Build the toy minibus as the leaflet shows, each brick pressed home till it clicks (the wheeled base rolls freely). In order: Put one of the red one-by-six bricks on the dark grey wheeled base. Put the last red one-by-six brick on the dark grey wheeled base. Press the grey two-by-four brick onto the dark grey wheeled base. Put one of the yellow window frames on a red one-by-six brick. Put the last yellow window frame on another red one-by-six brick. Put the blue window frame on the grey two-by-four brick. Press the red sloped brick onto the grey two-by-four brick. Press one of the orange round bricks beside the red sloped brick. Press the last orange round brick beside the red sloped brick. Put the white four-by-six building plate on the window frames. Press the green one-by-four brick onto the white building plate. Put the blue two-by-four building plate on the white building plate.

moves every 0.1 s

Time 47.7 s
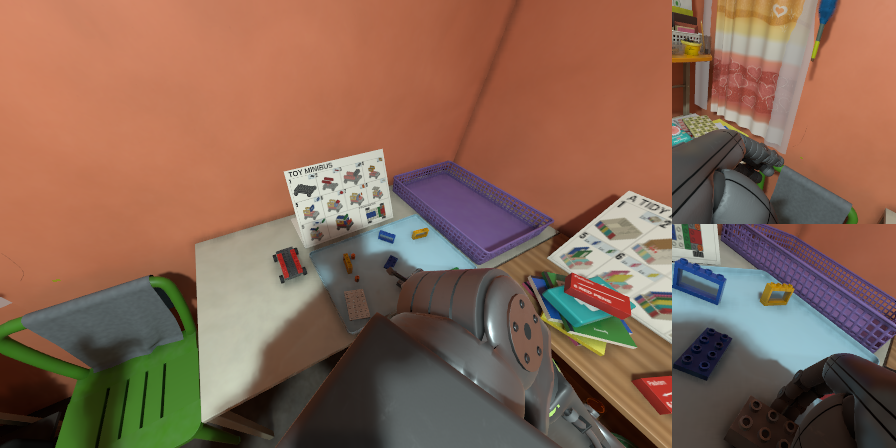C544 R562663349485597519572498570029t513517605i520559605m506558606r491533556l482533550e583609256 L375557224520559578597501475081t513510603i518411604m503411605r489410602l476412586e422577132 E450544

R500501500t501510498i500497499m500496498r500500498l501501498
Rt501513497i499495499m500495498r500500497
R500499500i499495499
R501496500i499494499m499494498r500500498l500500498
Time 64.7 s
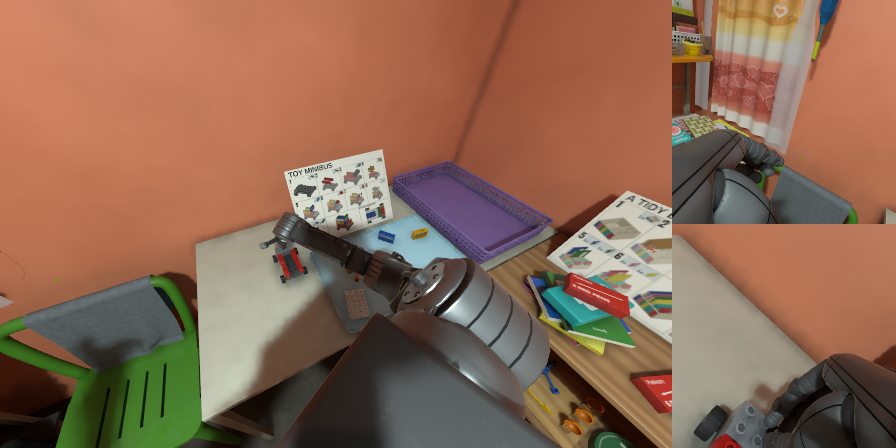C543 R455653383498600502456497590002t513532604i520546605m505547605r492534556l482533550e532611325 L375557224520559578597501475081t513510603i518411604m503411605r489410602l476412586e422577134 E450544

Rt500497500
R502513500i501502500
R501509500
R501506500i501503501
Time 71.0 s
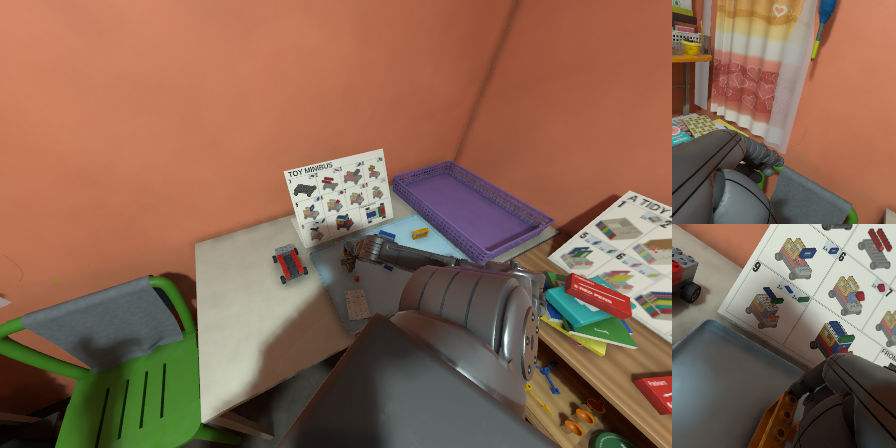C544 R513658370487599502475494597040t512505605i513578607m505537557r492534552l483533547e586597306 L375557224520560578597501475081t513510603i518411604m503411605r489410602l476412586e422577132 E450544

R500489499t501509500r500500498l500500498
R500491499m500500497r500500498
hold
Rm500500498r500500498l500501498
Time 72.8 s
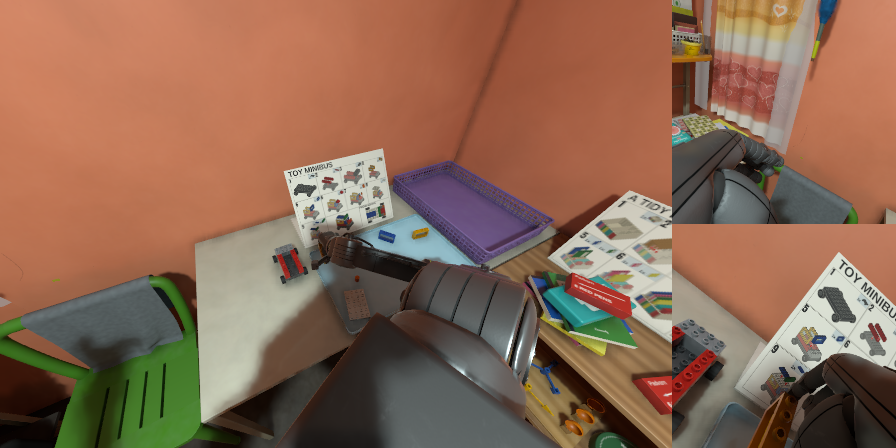C544 R490644367486597521466475591040t513505605i513578607m505538553r491535547l482535543e575605310 L375557224520560578597501475081t513510603i518411604m503411605r489410602l476412586e422577132 E450544

R448496496486491499500
R458499497484491498500
R466501497484493498500
R476504497488494499500
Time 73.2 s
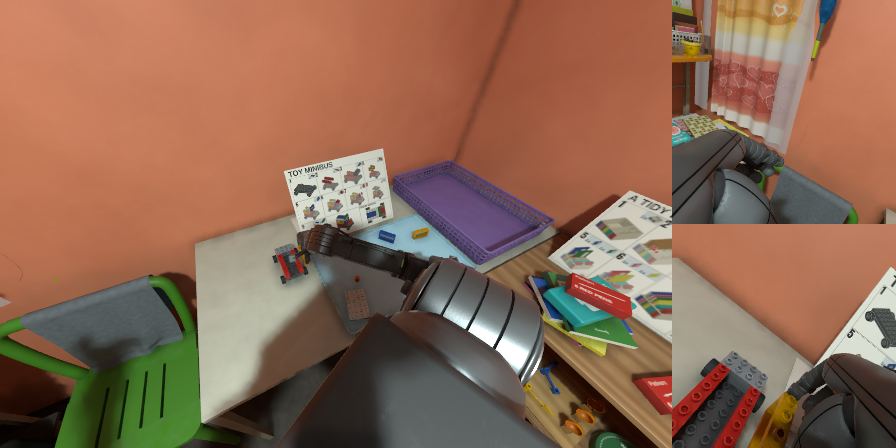C544 R475643366487599505458490590040t513505605i513578607m505538553r491535547l482535543e563608318 L375557223520560578597501475081t513510603i518411604m503411605r489410602l476412586e422577132 E450544

R484506498492496499500
hold
R497503499498499500500
hold
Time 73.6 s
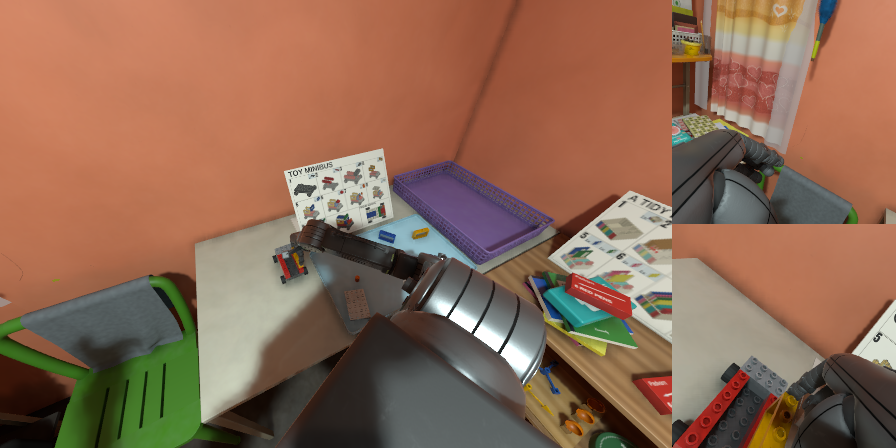C544 R471645365488599498454496589040t513505605i513578607m505538553r491535547l482535543e558608320 L375557223520560578597501475081t513510603i518411604m503411605r489410602l476412586e422577132 E450544

hold
hold
R501501500500500501500
R502502501
R502503501
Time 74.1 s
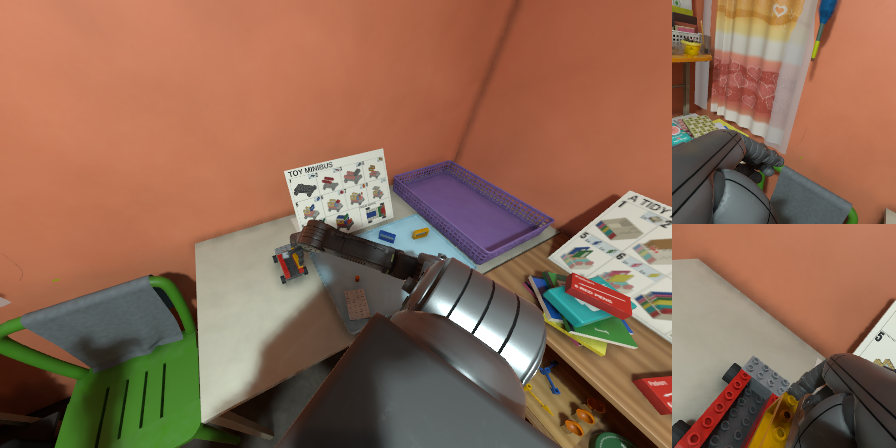C544 R471645365487599498454496589040t513505605i513578607m505538553r491535547l482535543e558608320 L375557223520560578597501475081t513510603i518411604m503411605r489410602l476412586e422577132 E450544

R501504500500500501500
R501504500
hold
R501502500
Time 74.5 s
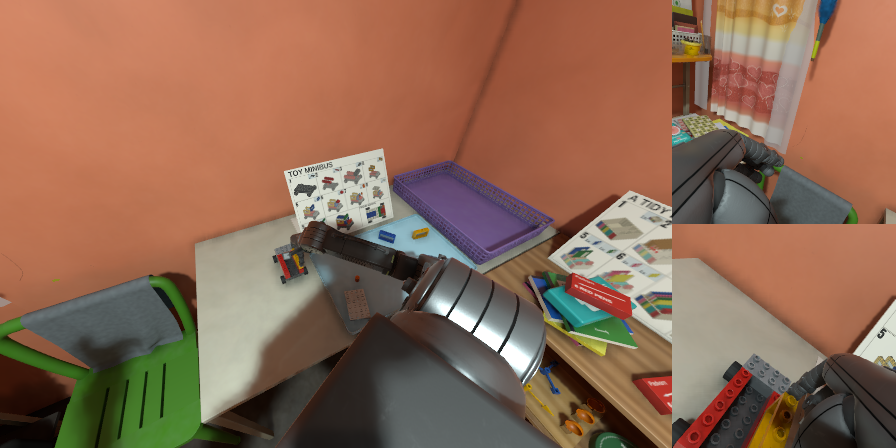C544 R471647365487599497455496589040t513505605i513578607m505538553r491535547l482535543e559609319 L375557223520560578597501475081t513510603i518411604m503411605r489410602l476412586e422577132 E450544

hold
hold
hold
R501498499e501497503
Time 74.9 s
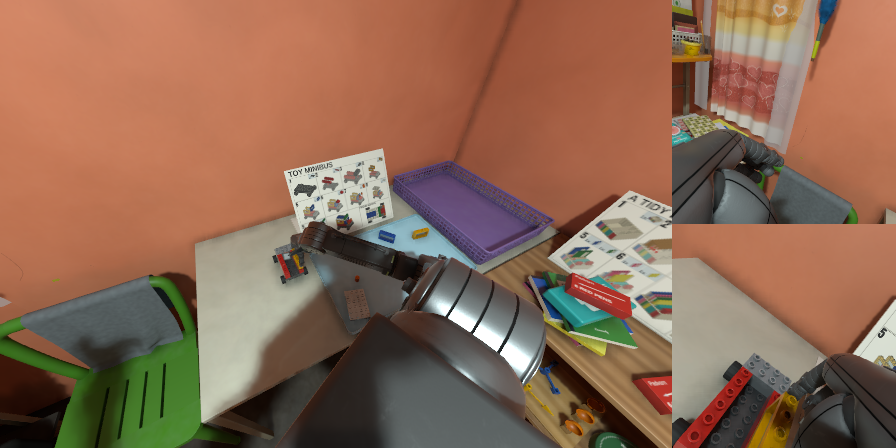C544 R471647365487599498455496589040t513505605i513578607m505538553r491535547l482535543e559609319 L375557223520560578597501475081t513510603i518411604m503411605r489410602l476412586e422577132 E450544

R501497499
R501497499500500499500t499509500r500501500
R501498499500500498500
hold
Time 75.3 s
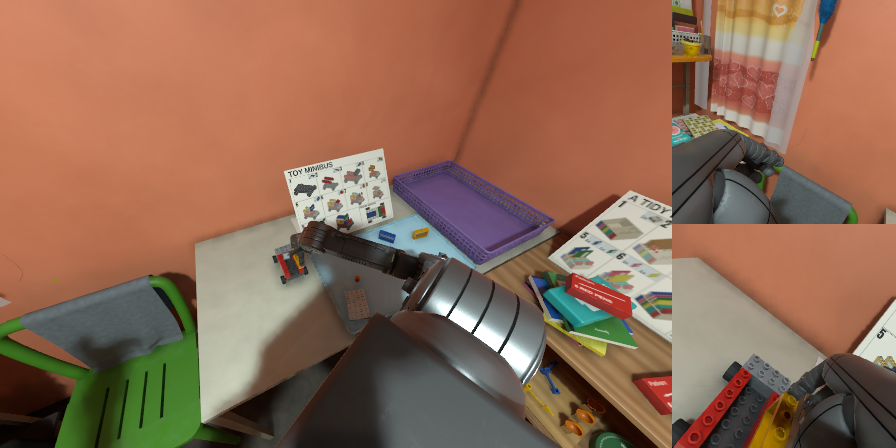C544 R471646365487599497455497589040t512505605i513578607m505538553r491536547l482535543e559608320 L375557223520560578597501475081t513510603i518411604m503411605r489410602l476412586e422577132 E450544

R501501499
R500502500
R500502500
R501502500
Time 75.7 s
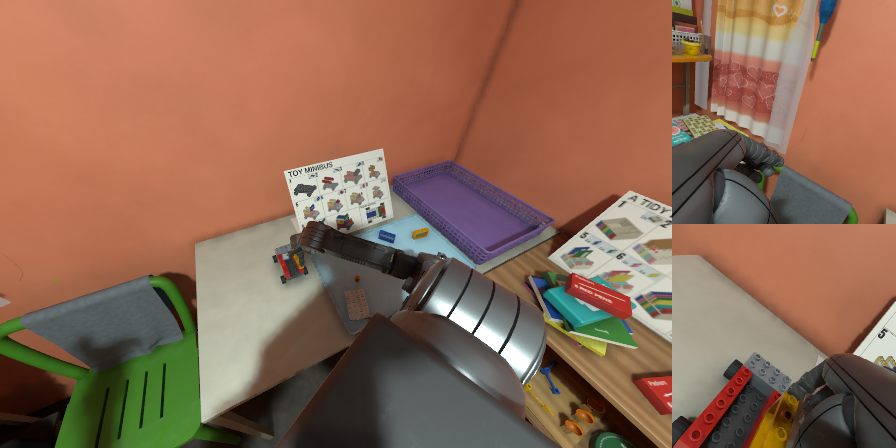C544 R471647365488599498455497589040t511505605i513578607m505538553r491536547l482535543e558608320 L375557223520560578597501475081t513510603i518411604m503411605r489410602l476412586e422577132 E450544

hold
hold
hold
R501499499t502509500
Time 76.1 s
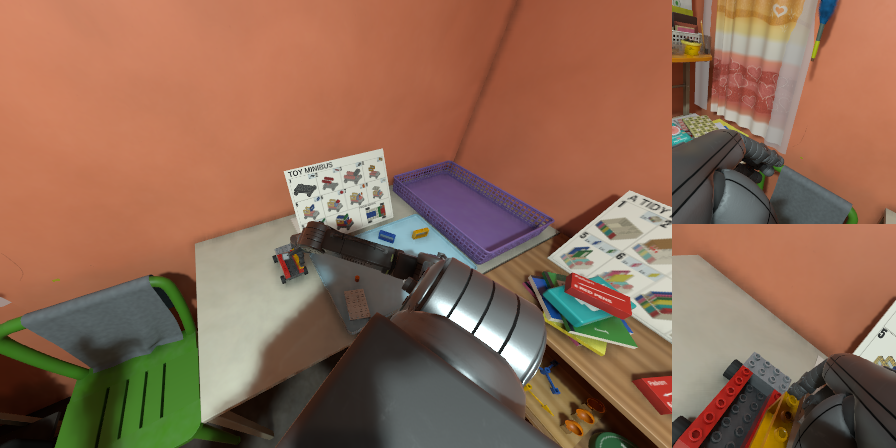C544 R471647365488599498455497589040t511505605i513578607m505538553r491536547l482535543e558608320 L375557224520560578597501475081t513510603i518411604m503411605r489410602l476412586e422577132 E450544

R500497499
R500497500499500501500
R500498500499501502500
hold
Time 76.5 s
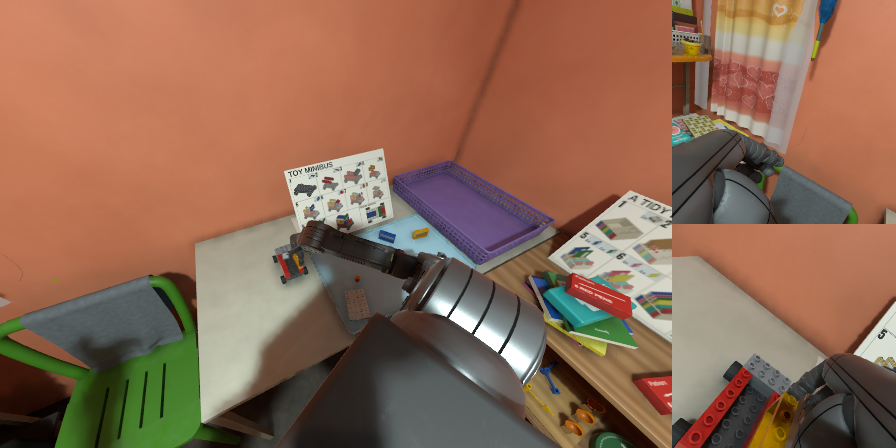C544 R471646365488599497455497589040t513505605i513578607m505538553r491536547l482535543e558608320 L375557223520560578597501475081t513510603i518411604m503411605r489410602l476412586e422577132 E450544

R501501499
R501502500
R501503500
hold
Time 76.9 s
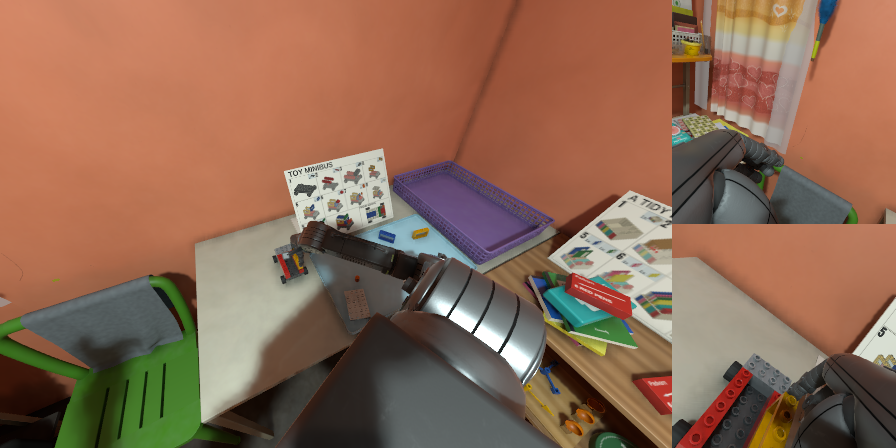C544 R470647365487599497455497589040t513505605i513578607m505538553r491536547l482535543e558608320 L375557223520560578597501475081t513510603i518411604m503411605r489410602l476412586e422577132 E450544

hold
hold
Rt499509500
hold
R501500500
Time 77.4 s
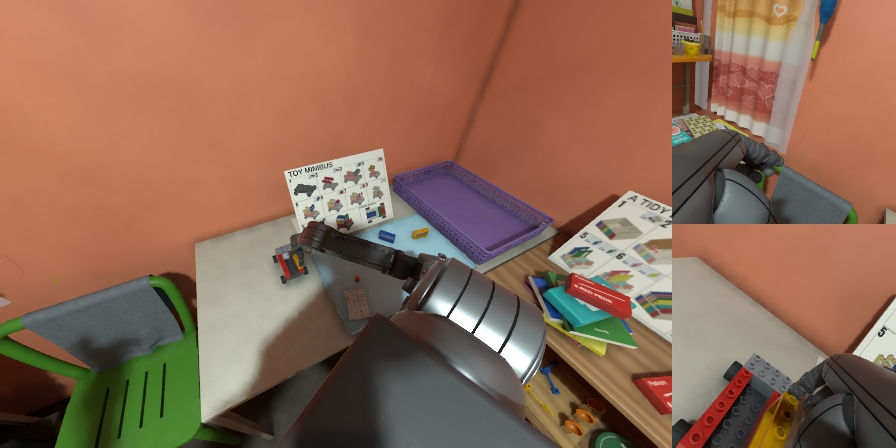C544 R470647365487599497455497589040t513505605i513578607m505538553r491536547l482535543e558608320 L375557223520560578597501475081t513510603i518411604m503411605r489410602l476412586e422577132 E450544

R501498500
R501497500
R502497500500499501500
R502498499500498501500
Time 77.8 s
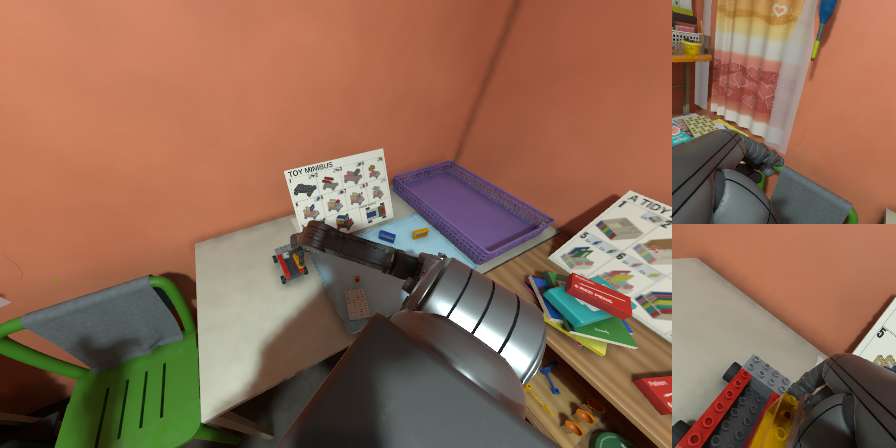C544 R471646365486599497455497589040t512505605i513578607m505538553r491536547l482535543e559608320 L375557223520560578597501475081t513510603i518411604m503411605r489410602l476412586e422577132 E450544

R502500499
R501502499
R501503500
hold
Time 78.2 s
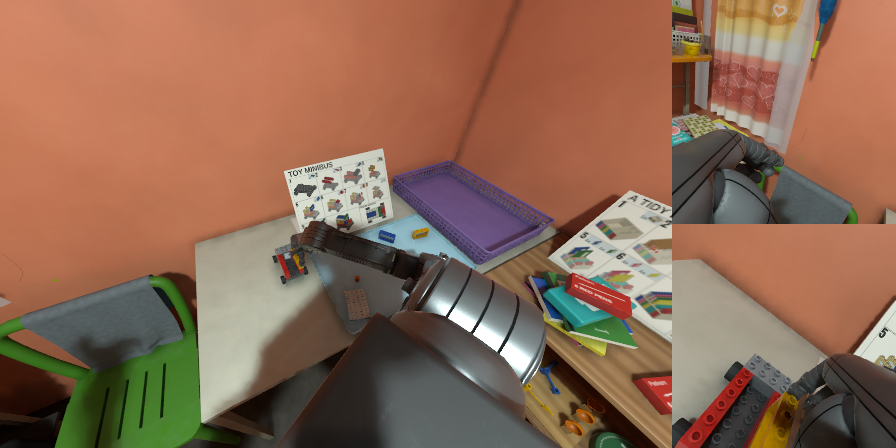C544 R471647365486599497454497589040t512505605i513578607m505538553r491536547l482535543e559608320 L375557223520560578597501475081t513510603i518411604m503411605r489410602l476412586e422577132 E450544

hold
hold
hold
hold
R501503499t502517499i501483501
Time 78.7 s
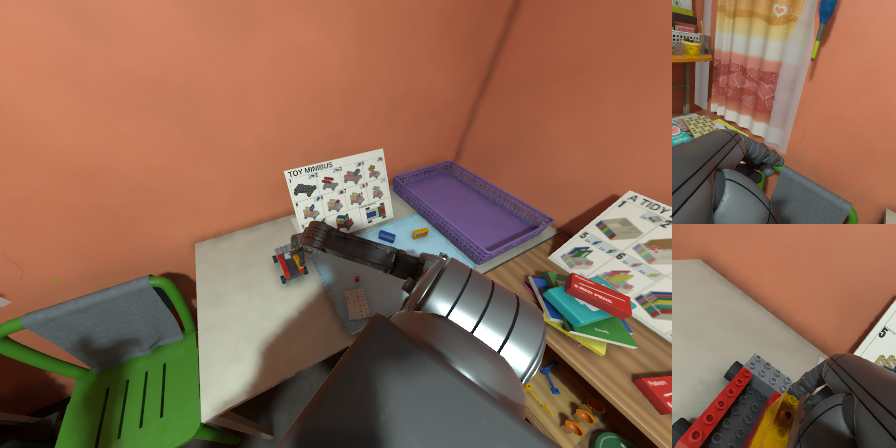C544 R471647365486599497454497589040t512505605i513578607m505538553r491536547l482535543e559608320 L375557223520560578597501475081t513510603i518411604m503411605r489410602l476412586e422577132 E450544

R501505499t502525497i501475500
R500507499i501475499
R500509499t502526496i501475499
R500511499t503526496
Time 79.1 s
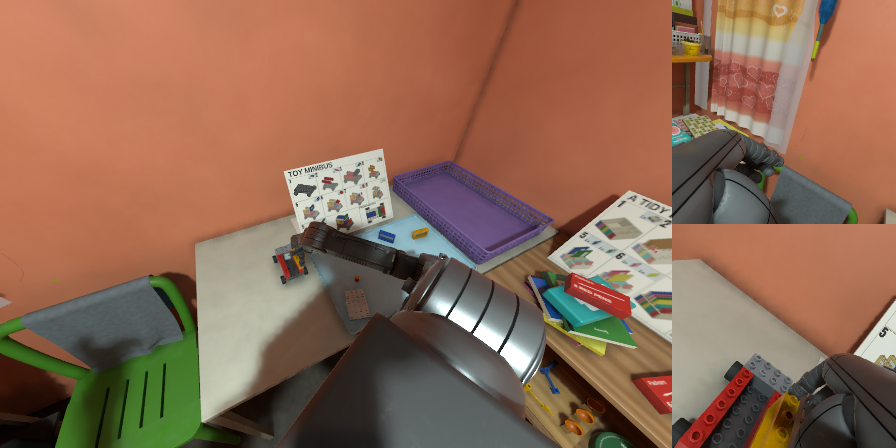C543 R470647365486599497454496589038t511505605i512576607m505538553r491536547l482535543e559608320 L375557224520559578597501475081t513510603i518411604m503411605r489410602l476412586e421577133 E450544

R500512499i502477499
hold
hold
R500509500
